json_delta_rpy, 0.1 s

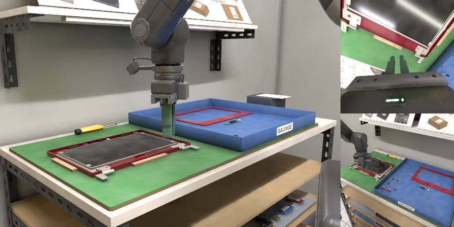R 494 -130 876, 0 -1 -100, 17 -99 1, 13. Base. Camera 179 532 1064, 42 -89 -20, -91 -42 0

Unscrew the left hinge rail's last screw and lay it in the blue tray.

{"arm": {"position": {"x": 13.1, "y": 18.6, "z": -4.2}, "rotation": {"roll": 0.4, "pitch": 0.1, "yaw": -5.6}}}
